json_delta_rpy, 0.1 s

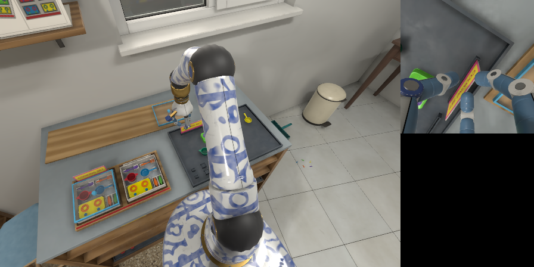R 561 -71 100, -1 1 -100, 100 -1 -1, 24, tips 0 -20 146, 17 10 146, -17 10 146. Base. Camera 7 118 781, 55 -27 -79, -44 -90 0

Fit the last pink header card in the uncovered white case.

{"arm": {"position": {"x": 4.3, "y": -12.8, "z": -0.1}, "rotation": {"roll": -0.1, "pitch": -0.3, "yaw": 0.1}}}
